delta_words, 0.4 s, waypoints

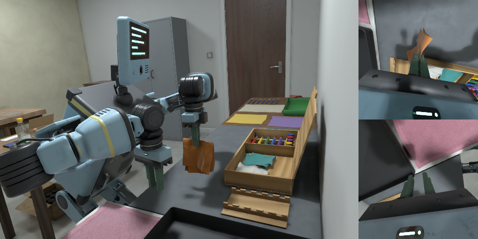R -102 360 653, 0 100 0, -75 0 66, 24. L 35 312 853, 1 100 0, 46 0 89, 2. Base. Camera 495, -2 25 97, 100 9 0

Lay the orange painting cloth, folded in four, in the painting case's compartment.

R right 0 L right 9 up 45 away 3 tipaway 0 close 2 B500500500
